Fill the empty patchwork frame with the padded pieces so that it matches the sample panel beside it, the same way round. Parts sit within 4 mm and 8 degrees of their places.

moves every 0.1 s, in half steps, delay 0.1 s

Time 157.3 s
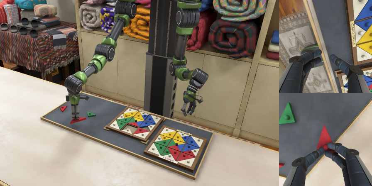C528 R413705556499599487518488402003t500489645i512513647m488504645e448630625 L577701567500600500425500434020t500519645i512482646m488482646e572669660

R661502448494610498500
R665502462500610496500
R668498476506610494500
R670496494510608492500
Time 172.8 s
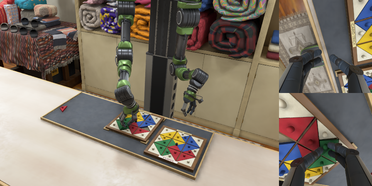C528 R485713551479597511408484465010t500486646i512513647m488513647e479635623 L577701567500600500425500434020t500519645i512482646m488482646e572669660

Rt500501500i500499500m500495500
Rm500495500
Rt500502499i500498499m500497500
R498502502t500505498i500495498m500498498
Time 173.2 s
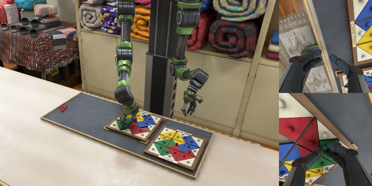C528 R485713551479597511408484465006t500487646i512512647m488507647e479635623 L577701567500600500425500434020t500519645i512482646m488482646e572669660

Rt500507498i500494498
R498496502t500506498m500499499
R498488502
R498478502
R500474502i500493498
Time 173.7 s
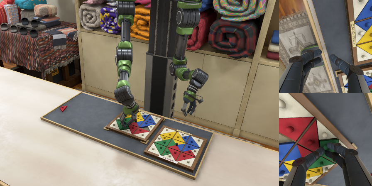C528 R485712551479597511408484465003t500489645i512512647m488506645e479635623 L577701567500600500425500434020t500519645i512482646m488482646e572669660

R500480502500500502500
R502490504498502506500
R502500504498504510500
R502502504496506512500
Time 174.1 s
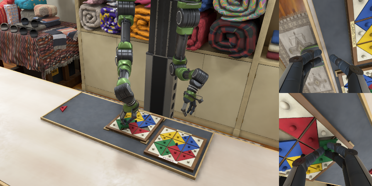C528 R485708551478597511408483466003t500489645i512512647m488505645e479636624 L577701567500600500425500434020t500519645i512482646m488482646e572669660

R502502502496506512500
R502502502496504512500
hold
hold
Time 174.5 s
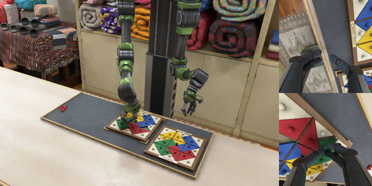C528 R485709551471595510408476469003t500489645i512512647m488505645e481638625 L577701567500600500425500434020t500519645i512482646m488482646e572669660

hold
R500510502502500498500
R502518500
R506518498502500498500
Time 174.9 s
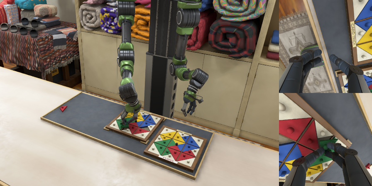C528 R486709551470595510408474469003t500489645i512512647m488505645e482638625 L577701567500600500425500434020t500519645i512482646m488482646e572669660

R510514496500500498500
R506514500494500486500
R496516504485500474500
R484518510479500462500
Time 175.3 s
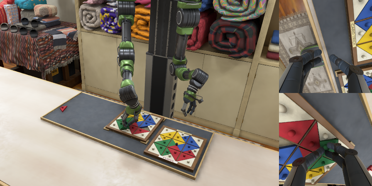C528 R487712550472595510408476469002t500489645i512512647m488505645e482635623 L577701567500600500425500434020t500519645i512482646m488482646e572669660

R480518512477500459500
R484514510483500468500t500502499
Ri500493497
Ri500492497
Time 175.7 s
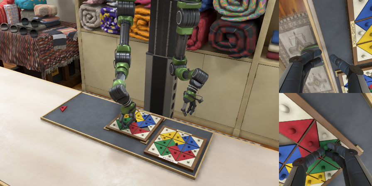C528 R485714551493600499405493471002t500490645i512512648m488505645e475645632 L577701567500600500425500434020t500519645i512482646m488482646e572669660

Rt500503499
Ri500493497
hold
hold
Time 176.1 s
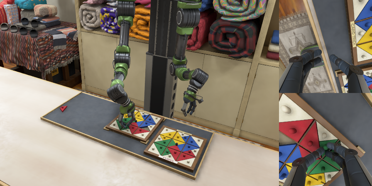C528 R485714551496600498404495471003t500489645i512512647m488505645e475646633 L577701567500600500425500434020t500519645i512482646m488482646e572669660

Rt500502500i500496499
R500506504t500501500i500500501
Rt500498500i500502500m500502500
R498504504500498502500t500497500i500503500m500503500
R496486504496490508500t500495500i500504499m500505500
R488468504492480516500t500492501i500506500m500509501
R470456509485466524500i500504499m500509501
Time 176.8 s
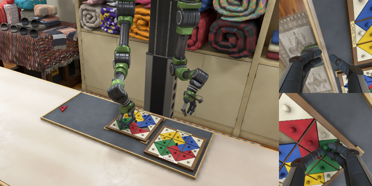C528 R484713552493600497405493468010t500486645i512516647m488509645e475646633 L577701567500600500425500434020t500519645i512482646m488482646e572669660

R444460513481454532500i500502500m500507501
R412472522475442537500t500499500
R385486527473434537500i500499500
R361498535471426535500m500501500
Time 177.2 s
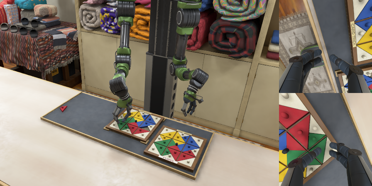C528 R474707553479596480421471446020t500481646i512519647m488517646e476651639 L577701567500600500425500434020t500519645i512482646m488482646e572669660

R347504541473420531500
R339504550477416525500
R339502558484412518500
R341502566494412514500
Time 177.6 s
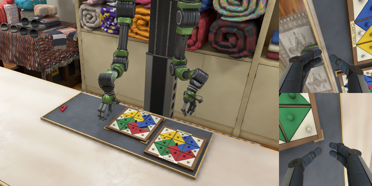C528 R448707559480587455458451424020t500481646i512518647m488517646e470659653 L577701567500600500425500434020t500519645i512482646m488482646e572669660

R346502572502410512500
R350502577514410510500
R352500581524410509500
R354498585532410511500
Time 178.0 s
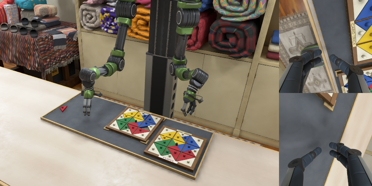C528 R422707571500587451506451413020t500481646i512518647m488517646e462662660 L577701567500600500425500434020t500519645i512482646m488482646e572669660

R358498589538412515500
R362498589540416519500
R366500589543422523500
R376506583539430525500
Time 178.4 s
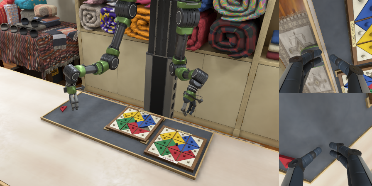C528 R398707586513596474553471420020t500481646i512518647m488517646e451658657 L577701567500600500425500434020t500519645i512482646m488482646e572669660

R388514575535438527500
R411526558527448525500
R435534543520460522500
R465528525512474514500
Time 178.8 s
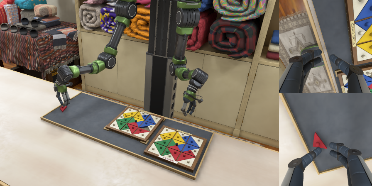C528 R380709599504600496580494441020t500481646i512518647m488517646e446656658 L577701567500600500425500434020t500519645i512482646m488482646e572669660

R484516510
hold
hold
hold
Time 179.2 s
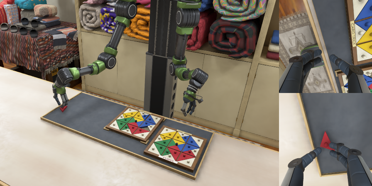C528 R376712602500600500585500447020t500481646i512518647m488518646e446656659 L577701567500600500425500434020t500519645i512482646m488482646e572669660

hold
hold
R502500500
R504500500
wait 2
R502502500
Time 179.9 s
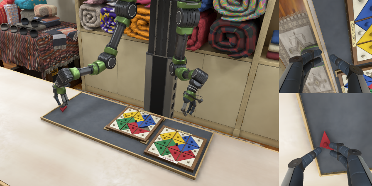C528 R376712601500600500585500447020t500481646i512518647m488518646e446656659 L577701567500600500425500434020t500519645i512482646m488482646e572669660

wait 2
R500516500t500504500i500495500m500496500
R500530500t500505500i500494500m500495500
R502530502t500505500
R502518502t500505500i500494500m500495500
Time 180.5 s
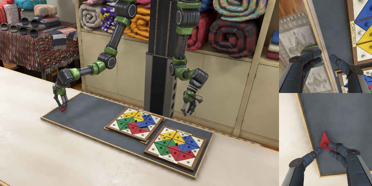C528 R376714601500600500585500447014t500484646i512515647m488515647e446656658 L577701567500600500425500434020t500519645i512482646m488482646e572669660

Rt500505500i500494500m500495500
Rt500501500i500499500m500495500
Rm500495500
Rt500500499m500495500
